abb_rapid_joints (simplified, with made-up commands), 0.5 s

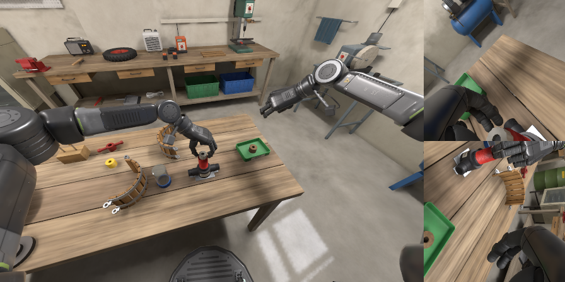R joints 103 57 -95 79 -62 60 88, 592 -306 238, 54 -8 -84, -9 98 -15, 50, tips 15 14 124, 24 79 125, 6 79 125, -10 40 66, -22 39 60. L joints 98 28 -103 91 118 -49 -40, 465 -1 143, 0 0 -100, 4 100 0, 35, tips 15 -22 124, 24 -71 125, 6 -72 126, -10 -39 64, -22 -39 59. Torso joints 273. Base. Head -4 42. Camera 104 -7 585, 70 -6 -72, -8 -100 0
T_ROB_R: MoveAbsJ [103.1,57.0,-95.2,79.4,-61.9,60.1,88.3], v10, fine, tool0;
T_ROB_R: g_MoveTo 49.9;
T_ROB_R: Set_thumb [14.7,14.1,124.5];
T_ROB_R: Set_index [24.0,78.7,125.4];
T_ROB_R: Set_middle [6.1,79.4,125.3];
T_ROB_R: Set_ring [-10.0,40.0,66.0];
T_ROB_R: Set_little [-21.5,38.6,59.7];
T_ROB_L: MoveAbsJ [98.1,27.5,-102.7,90.6,117.5,-49.0,-40.5], v10, fine, tool0;
T_ROB_L: g_MoveTo 34.7;
T_ROB_L: Set_thumb [15.0,-22.1,124.4];
T_ROB_L: Set_index [23.8,-71.4,125.5];
T_ROB_L: Set_middle [6.4,-72.0,125.6];
T_ROB_L: Set_ring [-10.1,-39.2,64.2];
T_ROB_L: Set_little [-21.8,-39.2,58.5];
Set_torso [273.0];
Set_base [0.0,0.0,0.0];
Set_head [-4.4,42.3];

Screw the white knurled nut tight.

T_ROB_R: MoveAbsJ [103.0,56.8,-95.2,79.3,-61.9,60.0,88.2], v10, fine, tool0;
T_ROB_R: g_MoveTo 50.4;
T_ROB_R: Set_thumb [14.9,13.7,124.4];
T_ROB_R: Set_index [24.0,78.8,125.4];
T_ROB_R: Set_middle [6.1,79.5,125.3];
T_ROB_R: Set_ring [-10.0,40.0,65.9];
T_ROB_R: Set_little [-21.1,39.1,59.3];
T_ROB_L: MoveAbsJ [110.1,27.3,-117.3,106.3,79.6,-33.8,31.9], v150, fine, tool0;
T_ROB_L: Set_thumb [14.7,-22.0,124.4];
T_ROB_L: Set_index [23.8,-71.5,125.5];
T_ROB_L: Set_middle [6.3,-71.3,125.5];
T_ROB_L: Set_ring [-10.1,-40.2,65.6];
T_ROB_L: Set_little [-21.5,-39.2,58.7];
Set_torso [274.3];
Set_base [-0.1,0.0,0.0];
